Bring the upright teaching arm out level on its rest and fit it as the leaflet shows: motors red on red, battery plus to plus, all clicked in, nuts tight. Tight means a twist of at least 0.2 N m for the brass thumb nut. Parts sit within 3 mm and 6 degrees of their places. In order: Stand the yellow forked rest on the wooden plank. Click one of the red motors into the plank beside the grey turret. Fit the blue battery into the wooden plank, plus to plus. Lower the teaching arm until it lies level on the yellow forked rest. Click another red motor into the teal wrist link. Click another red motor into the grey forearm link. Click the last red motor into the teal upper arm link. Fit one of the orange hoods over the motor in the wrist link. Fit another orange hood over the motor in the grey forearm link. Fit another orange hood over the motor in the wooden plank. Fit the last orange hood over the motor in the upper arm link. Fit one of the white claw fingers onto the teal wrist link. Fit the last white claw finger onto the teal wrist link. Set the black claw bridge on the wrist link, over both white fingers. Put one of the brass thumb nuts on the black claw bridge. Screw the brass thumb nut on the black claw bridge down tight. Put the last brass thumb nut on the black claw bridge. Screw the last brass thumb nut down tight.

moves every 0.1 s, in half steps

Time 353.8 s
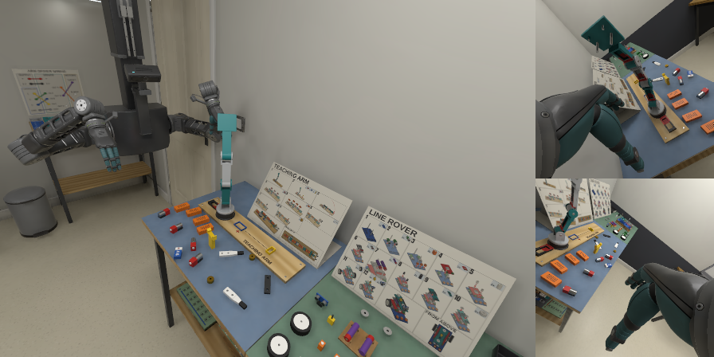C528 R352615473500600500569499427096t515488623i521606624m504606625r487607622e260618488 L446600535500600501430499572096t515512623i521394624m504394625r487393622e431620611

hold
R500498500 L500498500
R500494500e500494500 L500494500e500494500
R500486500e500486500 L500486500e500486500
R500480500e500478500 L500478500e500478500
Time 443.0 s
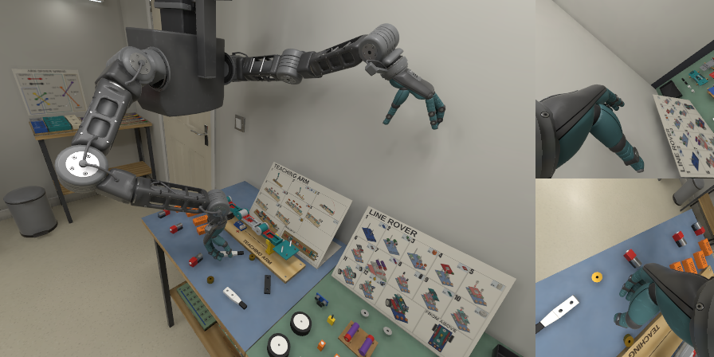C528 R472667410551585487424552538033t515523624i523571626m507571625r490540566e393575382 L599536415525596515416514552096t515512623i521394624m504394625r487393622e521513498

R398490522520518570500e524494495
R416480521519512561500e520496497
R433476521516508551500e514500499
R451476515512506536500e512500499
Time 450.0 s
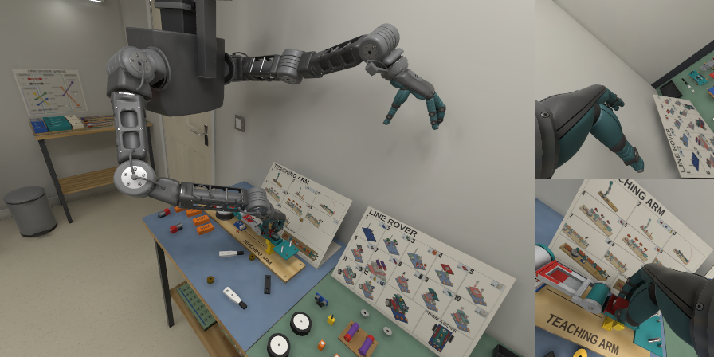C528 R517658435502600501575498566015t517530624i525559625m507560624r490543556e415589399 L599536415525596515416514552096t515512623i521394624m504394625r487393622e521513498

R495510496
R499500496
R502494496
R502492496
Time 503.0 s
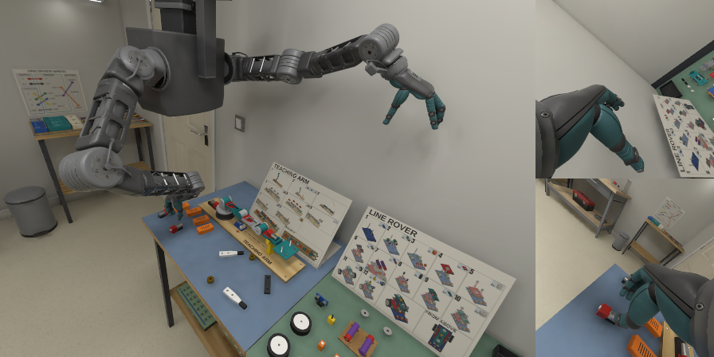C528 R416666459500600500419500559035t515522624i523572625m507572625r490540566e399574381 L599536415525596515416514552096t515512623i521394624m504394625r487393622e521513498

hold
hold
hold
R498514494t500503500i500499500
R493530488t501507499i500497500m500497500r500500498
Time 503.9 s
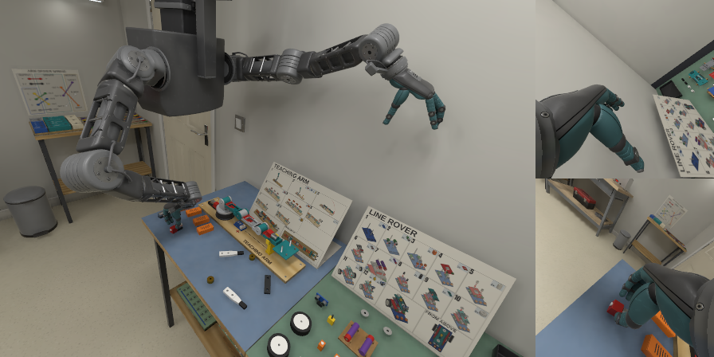C528 R414675456500600500419500559031t515524624i523570625m506571625r490540566e399576383 L599536415525596515416514552096t515512623i521394624m504394625r487393622e521513498

R500520500
hold
hold
hold
Rt500504500i500495500m500496500
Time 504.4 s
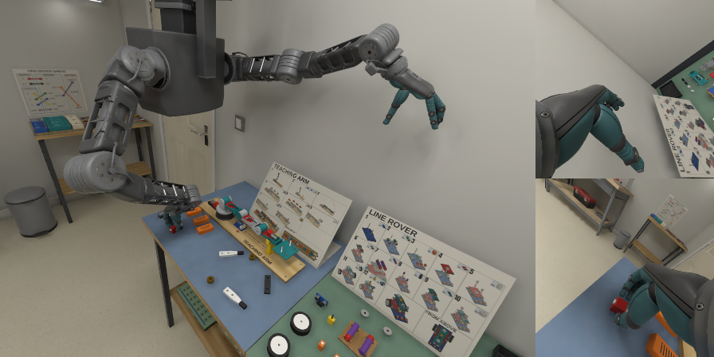C528 R414678456500600501419500559033t515523624i523570625m507571625r490540566e399577384 L599536415525596515416514552096t515512623i521394624m504394625r487393622e521513498

hold
Rt500504500i500495500m500496500
Rt500503500i500495500m500496500
Rt500503500i500495500m500496500
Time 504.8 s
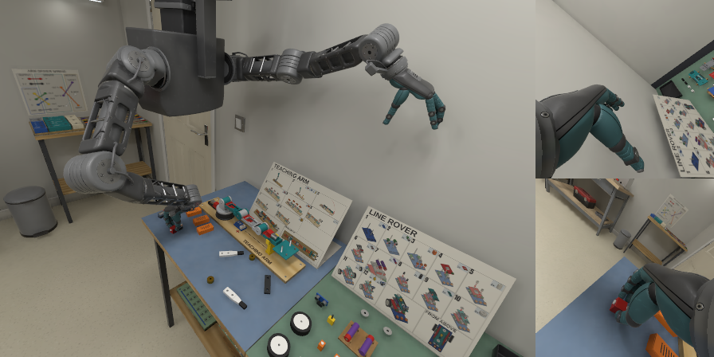C528 R414678456500600500419500559022t515528624i524563625m506565625r490540566e399577384 L599536415525596515416514552096t515512623i521394624m504394625r487393622e521513498

Rt500503500i500495500m500496500
Rt500504500i500499500m500496500
Rt500499500m500496500
Rt500505499i500496499m500499500
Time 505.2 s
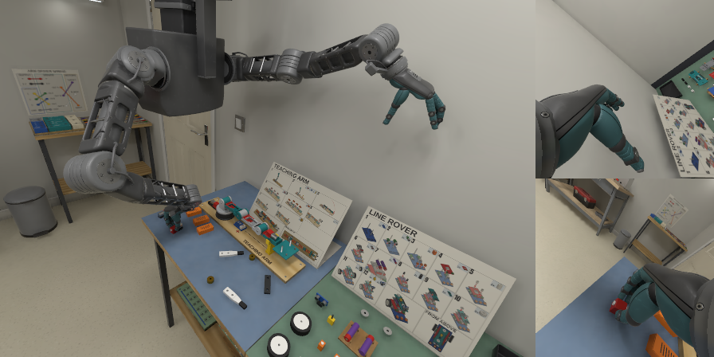C528 R414678456500600501419500559019t515529625i524562626m507563625r490540566e399577384 L599536415525596515416514552096t515512623i521394624m504394625r487393622e521513498

Rt501515495i499490497m499494497r500500497
Rt502526491i498487495m499490495
Rt503527490i497487495m499489495r500500497
R500492500i497486495m500488495r500500497
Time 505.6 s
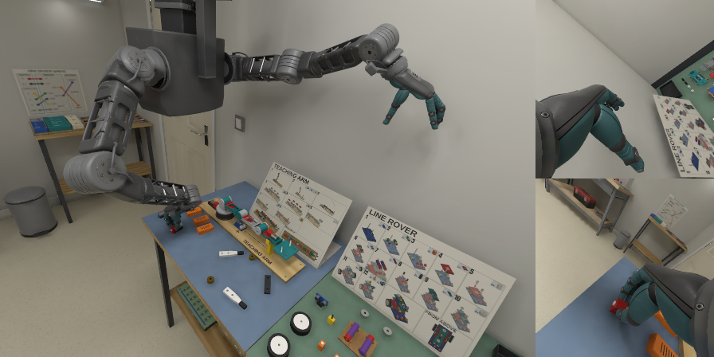C528 R414678456500600500419500559016t515530624i524560625m506562625r490540563e399577384 L599536415525596515416514552096t515512623i521394624m504394625r487393622e521513498

R500474500r500500497
R514456499500510500500r500500497
R537444499500524500500r500501497
R567446499500540500500
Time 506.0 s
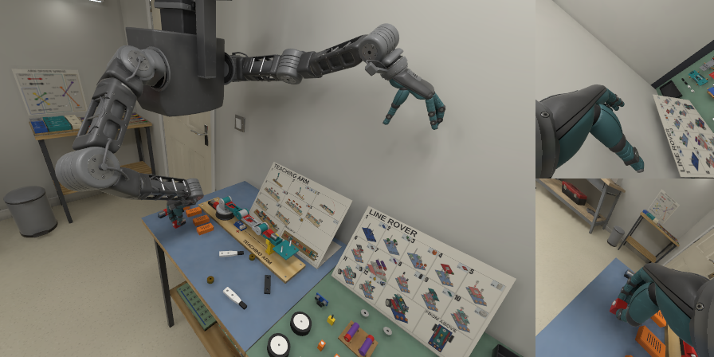C528 R417671456500600500424500565016t515531624i523560625m507562625r490541559e397574381 L599536415525596515416514552096t515512623i521394624m504394625r487393622e521513498

R588454501500554500500r500501497
R601462501500562500500
R606464500500564500500
R607464502500564500500r500501499e511492494
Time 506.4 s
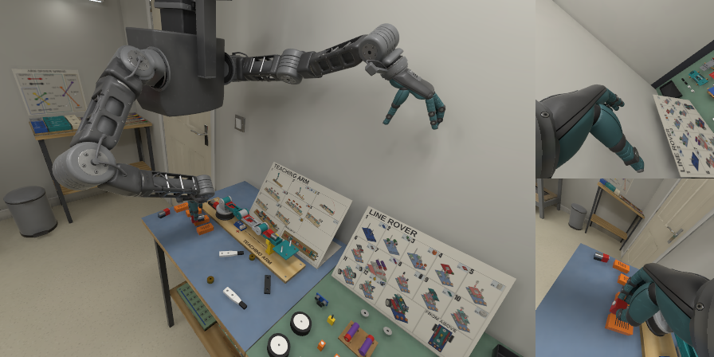C528 R440661456500600500462500592016t515531624i523560625m507562625r490542556e397571379 L599536415525596515416514552096t515512623i521394624m504394625r487393622e521513498

R606464500500566500500
R606464500500566500500
R604466502500564500500
R605466503500564500500
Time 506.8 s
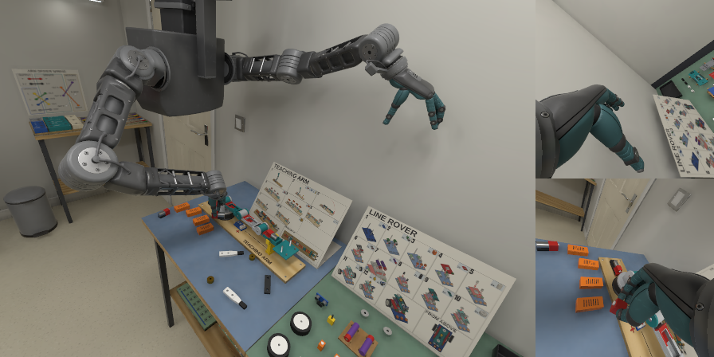C528 R461653457500600500507500600016t515531624i523560625m507562625r490543556e400571379 L599536415525596515416514552096t515512623i521394624m504394625r487393622e521513498

R605466503500566500500
R604464502500566500500
R604464502499564498500
R601472501499562498500
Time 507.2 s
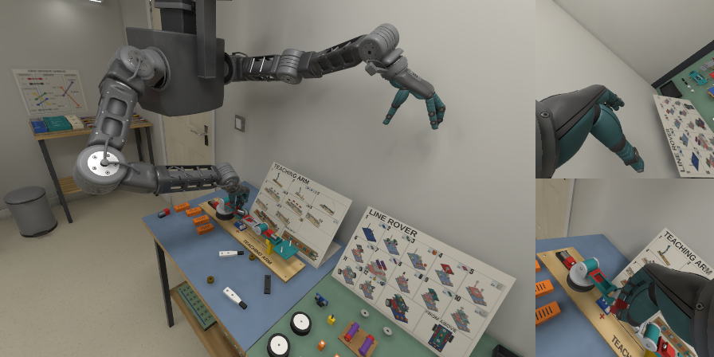C528 R483646457500600500551500586016t515531624i523560625m507562625r490543556e404574381 L599536415525596515416514552096t515512623i521394624m504394625r487393622e521513498

R592486503500558500500
R570506502500544500500
R536526501499524498500
R510530500
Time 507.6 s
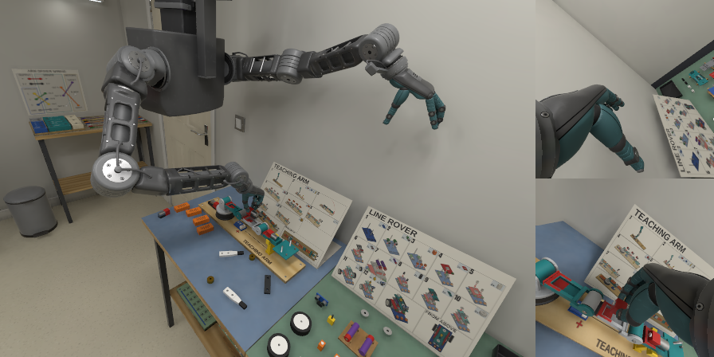C528 R495648457500600500572500570016t515531624i523560625m507562625r490543556e408580387 L599536415525596515416514552096t515512623i521394624m504394625r487393622e521513498

R500518500
R500506500
hold
hold
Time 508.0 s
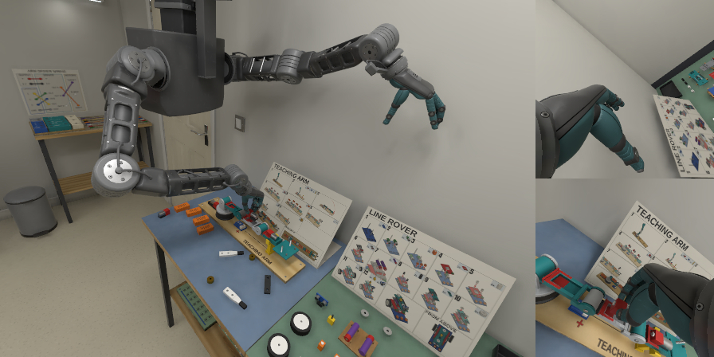C528 R495650457500600500572500570016t515531624i523560625m507562625r490543556e408581388 L599536415525596515416514552096t515512623i521394624m504394625r487393622e521513498

Rt505526490m498488494r500501500
R500500500500502500500
R503506500502504503500
R503514500506506505500
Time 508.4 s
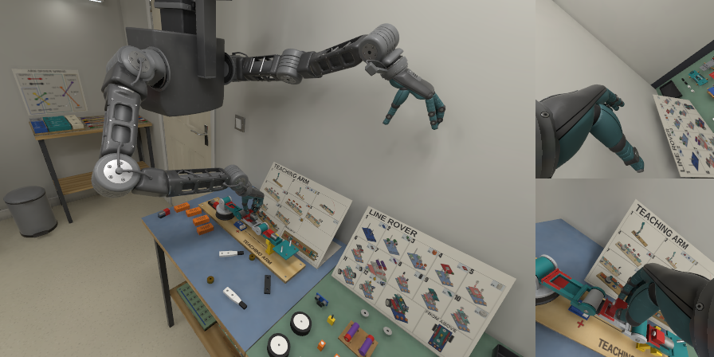C528 R495650457500600501573500569016t516531624i523561626m505561624r490543556e408581388 L599536415525596515416514552096t515512623i521394624m504394625r487393622e521513498

R503518500505506504500
R500516500
R500510503
Rt502526491m500489496
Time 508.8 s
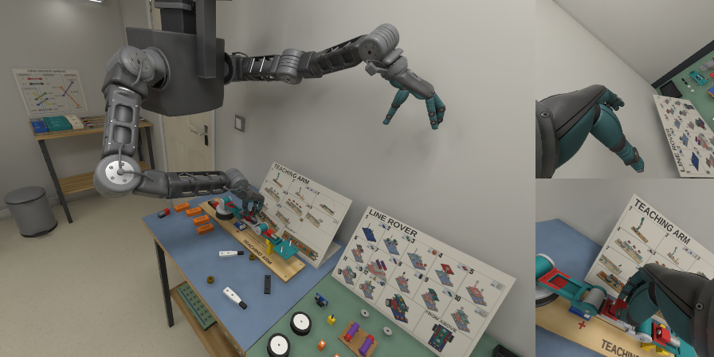C528 R495653457498600503574499567016t516531624i523561626m505561624r490543556e408582389 L599536415525596515416514552096t515512623i521394624m504394625r487393622e521513498

hold
hold
R500506500501498502500
R500512500500498500500
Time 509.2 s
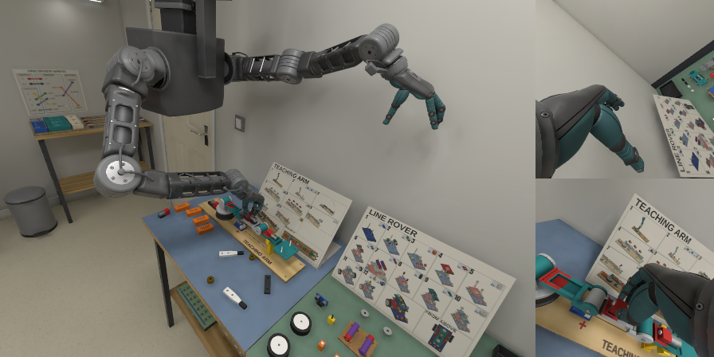C528 R495654457497600503574500567016t515531624i523561626m505561625r490543556e408582389 L599536415525596515416514552096t515512623i521394624m504394625r487393622e521513498

R498518501496498498500
R496520501494498495500
R496520501
R493520498498500497500
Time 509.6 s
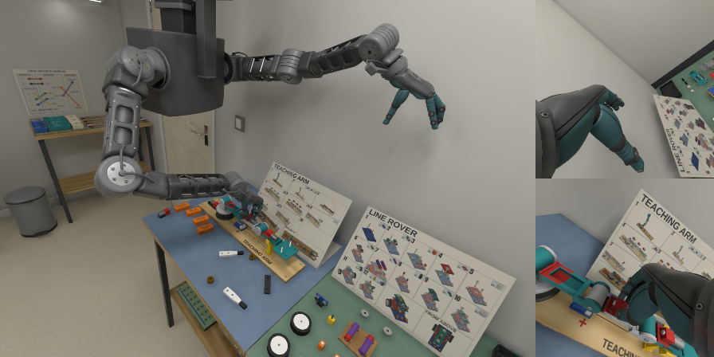C528 R495657458500600501573499568015t515531624i523561626m505561625r490543556e408583390 L599536415525596515416514552096t515512623i521394624m504394625r487393622e521513498

R492526496
R489532496
R489532496
hold
